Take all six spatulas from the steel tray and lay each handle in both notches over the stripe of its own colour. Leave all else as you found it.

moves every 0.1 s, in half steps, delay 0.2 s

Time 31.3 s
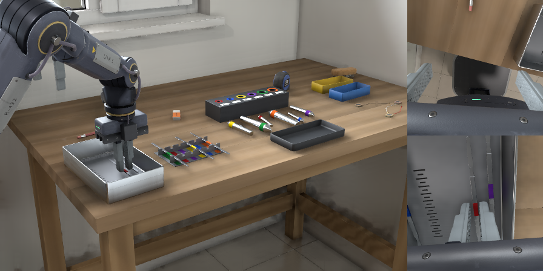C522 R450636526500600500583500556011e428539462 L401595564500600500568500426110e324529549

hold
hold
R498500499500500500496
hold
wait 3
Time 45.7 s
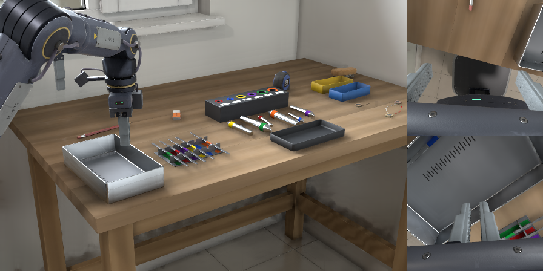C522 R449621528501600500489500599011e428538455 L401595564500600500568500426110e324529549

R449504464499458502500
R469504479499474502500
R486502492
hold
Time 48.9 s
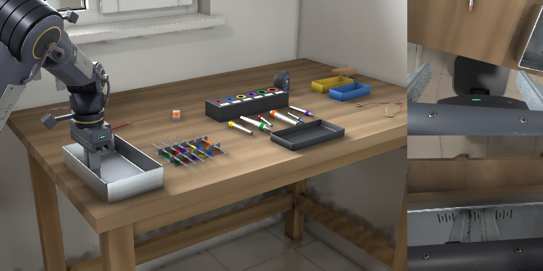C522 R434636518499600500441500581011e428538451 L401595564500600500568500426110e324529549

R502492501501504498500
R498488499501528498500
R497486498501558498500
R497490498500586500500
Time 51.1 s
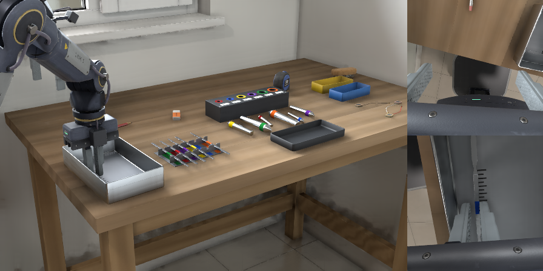C522 R435635518500600500581500559011e421534454 L401595564500600500568500426110e324529549

R498504499
hold
hold
R498500499500500500496
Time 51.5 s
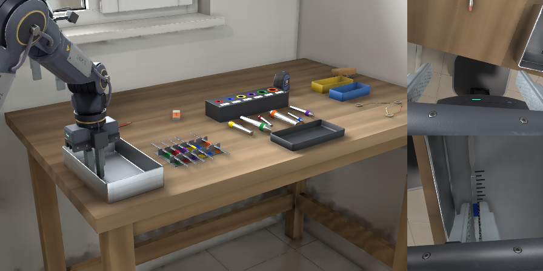C522 R435637518500600500581500559011e421534455 L401595564500600500568500426110e324529549

hold
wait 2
R497498500500500500497
hold
hold
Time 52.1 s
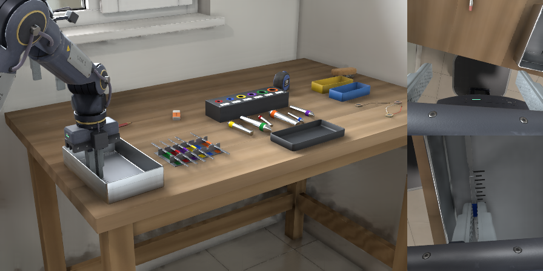C522 R435637518500600500581500559006e421534455 L401595564500600500568500426110e324529549

R498500499500500500504
R501496498
R508484503
R519466512501500498500
R541440529502502497500
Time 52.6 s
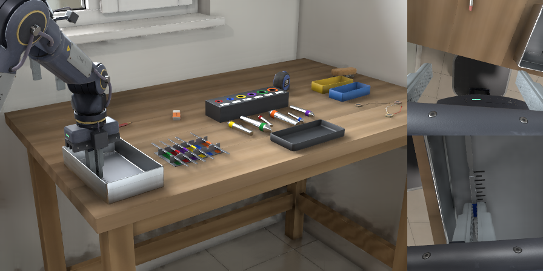C522 R435636518500600500581500559005e421534455 L401595564500600500568500426110e324529549

R562424544504502495500
R580436556502502494500
R588462559502502494500
R594482564504502495500
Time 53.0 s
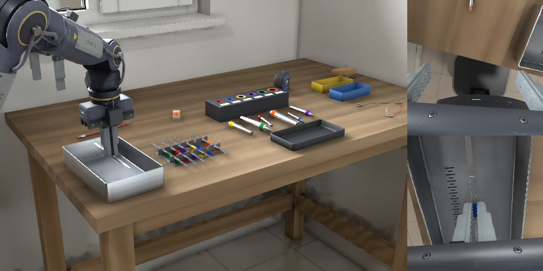C522 R445624525502600502581497558005e421534455 L401595564500600500568500426110e324529549

R593494563505500494500
R594498564505500494500
R592500565505502494500
R590502563505502494500
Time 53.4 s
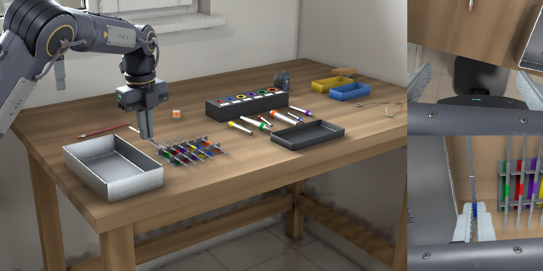C522 R465620539505600504581494558005e429541466 L401595564500600500568500426110e324529549

R593508563503502492500
R585530557503502492500
R573550550505502494500
R552552537
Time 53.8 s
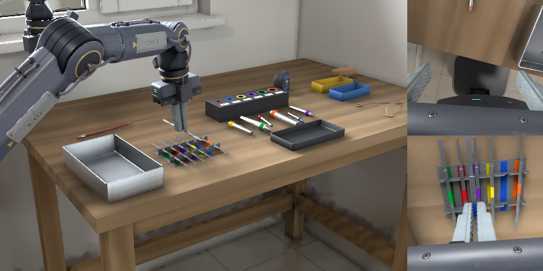C522 R487623554509599506582489556005e438559485 L401595564500600500568500426110e324529549

R530540520
R511520508
R503506502
hold
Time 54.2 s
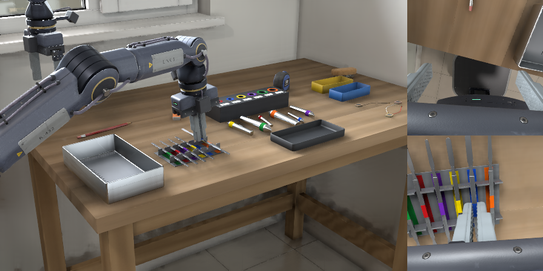C522 R495632559511599508582487555005e441570492 L401595564500600500568500426110e324529549

hold
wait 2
R497500498
R497504498
R498506499
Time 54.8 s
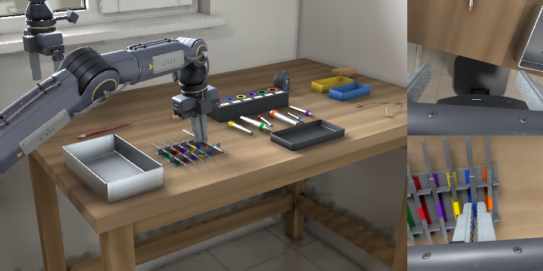C522 R495632560511599508582486556005e441570492 L401595564500600500568500426110e324529549

R498508499
R498510499
R498510499
R498506499
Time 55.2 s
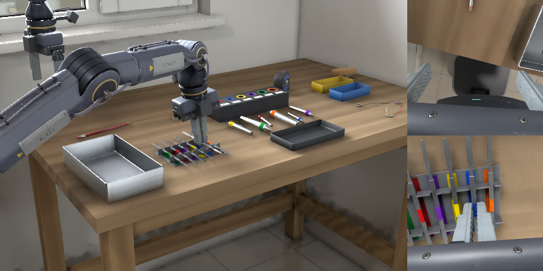C522 R495633560511599508582486556005e441570492 L401595564500600500568500426110e324529549

hold
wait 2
R497498498501498498510
R497498498501498498506
R500498497500500500500
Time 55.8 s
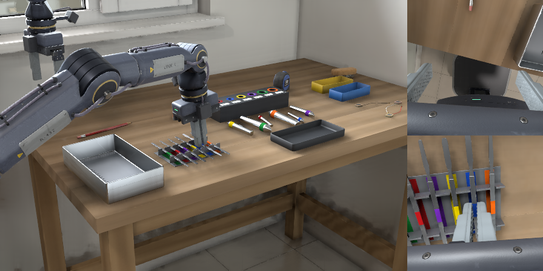C522 R495635560511599508582486556005e441570492 L401595564500600500568500426110e324529549

hold
hold
hold
hold
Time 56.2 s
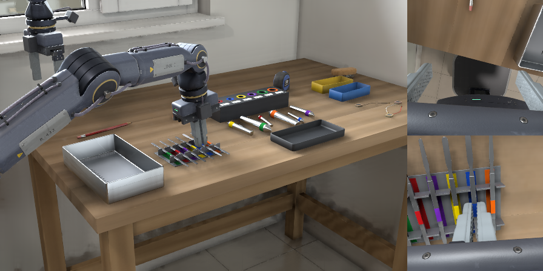C522 R495635559511599508582486556005e441570492 L401595564500600500568500426110e324529549

hold
R497490498
R497476498
R490450493
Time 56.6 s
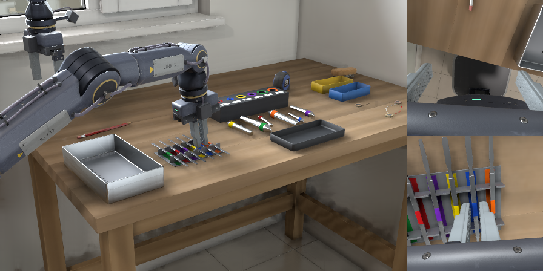C522 R495635559511599508582486556011e441570492 L401595564500600500568500426110e324529549

R481418483
R471404473
R465410466
R469438469
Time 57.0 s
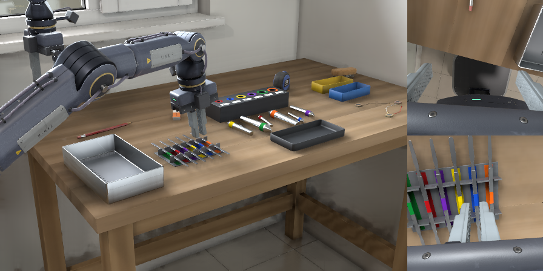C522 R493625558511599508582486556011e439565490 L401595564500600500568500426110e324529549

R477466477
R485488486
hold
hold
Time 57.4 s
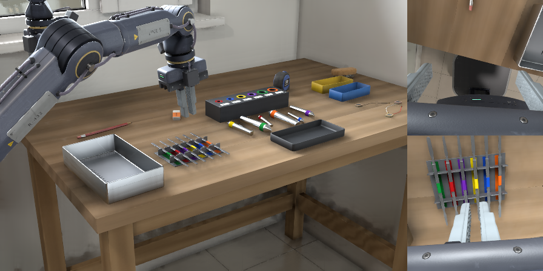C522 R487611552512599508582486556011e436554483 L401595564500600500568500426110e324529549

hold
hold
hold
hold
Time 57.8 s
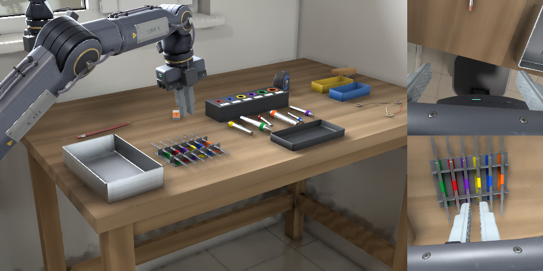C522 R487611551511599508582486556011e435554482 L401595564500600500568500426110e324529549

hold
hold
hold
hold
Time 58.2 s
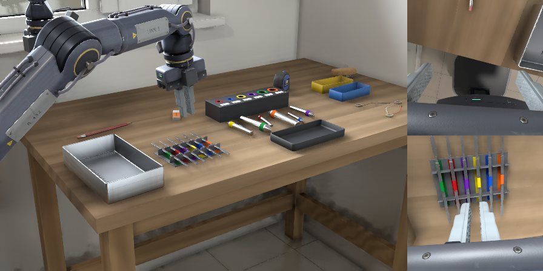C522 R487611551511599508582486556011e435554482 L401595564500600500568500426110e324529549

hold
hold
hold
hold
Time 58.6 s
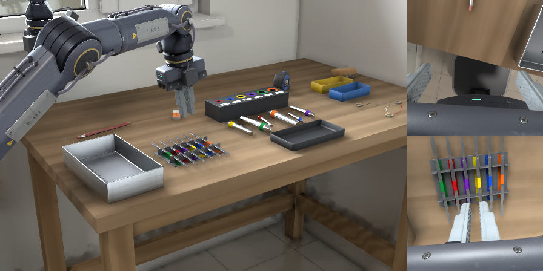C522 R487611551511599508582486556011e435554482 L401595564500600500568500426110e324529549

done
